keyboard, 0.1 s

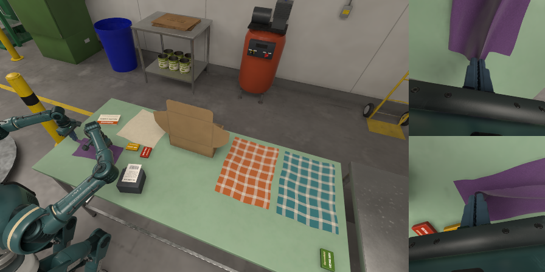R -562 968 738, 1 100 -1, -96 1 28, 2. L -794 966 848, 0 100 0, -28 0 -96, 2. Base. Camera 1857, 2 74 68, 100 -2 0

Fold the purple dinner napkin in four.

R> d1 f3 s1 z3 L> f2 s2 x1
